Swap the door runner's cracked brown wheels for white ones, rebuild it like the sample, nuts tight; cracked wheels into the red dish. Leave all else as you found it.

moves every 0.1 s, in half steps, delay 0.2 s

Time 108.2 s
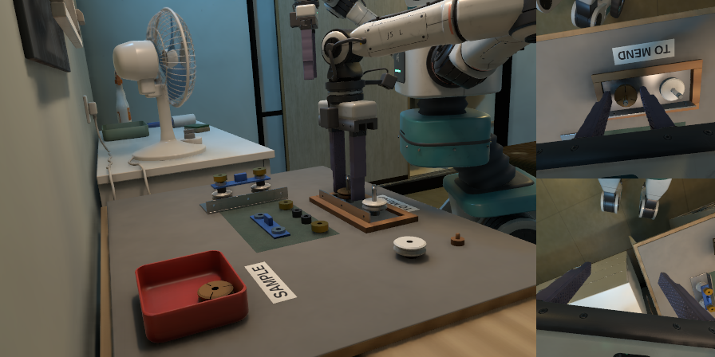C515 R524509547500600500485500401128e557454613 L531562449500600500536500407054e589488401

L500500500500500500460
L500500500500500500460
hold
L500500500500500500460
L500500500500500500490
L500488500500500500490
L500468500500498500490
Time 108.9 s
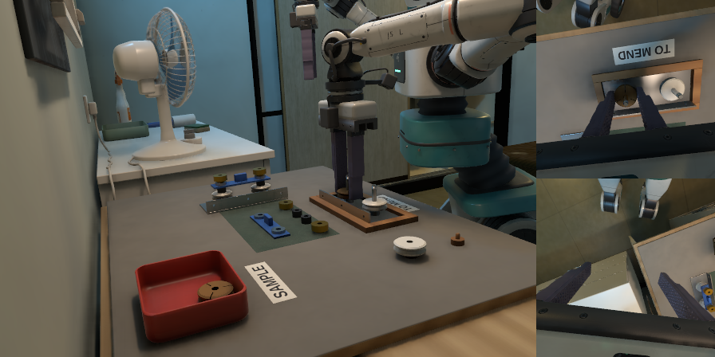C515 R524509547500600500485500401128e557454613 L531562449500600500536500407041e589488401

L498450499
L500438500
L495442494
L486454482499502502500
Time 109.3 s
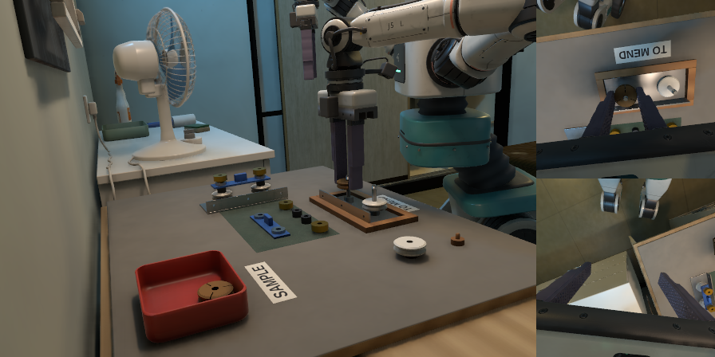C515 R524509547500600500485500401128e557454613 L531556449500600500537500407041e589488401

L472472464498500503500
L456488445497500508500
L445500430496500509500
L436502421493500512500
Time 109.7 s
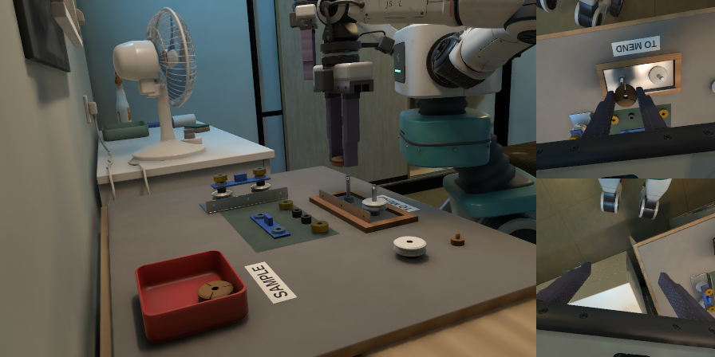C515 R524509547500600500485500401128e557454613 L527545445498600500537500407041e588488401

L434502417493500512500
L433502416493500512500
L433502416493500512500
L431502418493500512500
